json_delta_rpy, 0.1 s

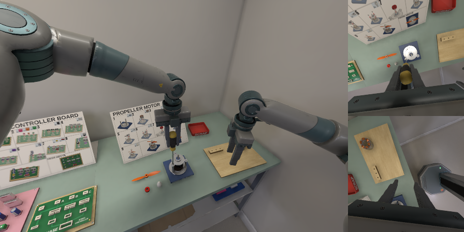R 468 -343 188, 0 0 -100, -94 35 0, 56. L 552 -99 235, -1 0 -100, 3 -100 0, 29. Base. Camera 142 -21 667, 80 -17 -57, -20 -98 0

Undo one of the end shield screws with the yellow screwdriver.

{"left": {"position": {"x": 0.0, "y": -0.8, "z": -0.2}, "rotation": {"roll": 0.1, "pitch": 0.1, "yaw": -12.6}, "grip": 0.15}}
